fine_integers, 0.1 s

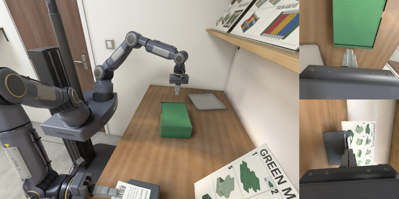R 433 -480 907, 98 16 -14, 14 2 99, 0. L 603 121 982, 0 0 -100, -99 -14 0, 0. Base. Camera 593 -679 1381, -18 85 -50, 98 21 0
43275,-47989,90666,12258,14339,12536,0,60277,12071,98214,-23756,20550,61,0,0,0,0

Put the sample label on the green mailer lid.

43135,-47965,92619,12235,14393,12473,38,60257,12107,98229,-23749,20545,37,0,3,4,0
